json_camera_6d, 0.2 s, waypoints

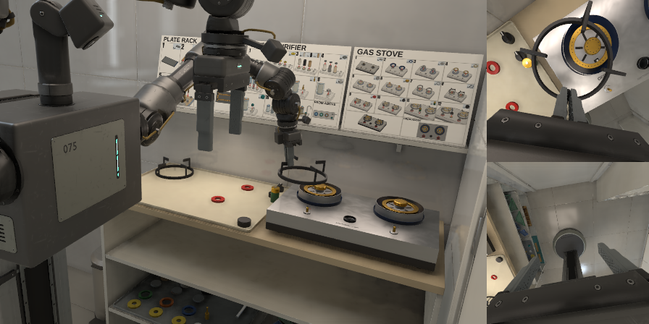R -34 -44 640, -5 95 30, -34 26 -90, 110. L 161 0 1410, 10 93 36, 35 30 -88, 6. Base. Camera 631, 5 -95 -30
{"right": {"position": [-0.034, -0.044, 0.640], "rotation": [0.939, 0.148, -0.311, -0.341, 0.265, -0.902], "gripper": 0.110}, "left": {"position": [0.161, 0.000, 1.410], "rotation": [0.931, -0.211, 0.299, 0.353, 0.305, -0.884], "gripper": 0.006}, "base": [0.000, 0.000, 0.000]}

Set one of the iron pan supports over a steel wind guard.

{"right": {"position": [-0.035, -0.044, 0.639], "rotation": [0.939, 0.149, -0.311, -0.341, 0.266, -0.902], "gripper": 0.110}, "left": {"position": [0.209, 0.006, 1.396], "rotation": [0.931, -0.225, 0.287, 0.347, 0.300, -0.889], "gripper": 0.000}, "base": [0.000, 0.000, 0.000]}
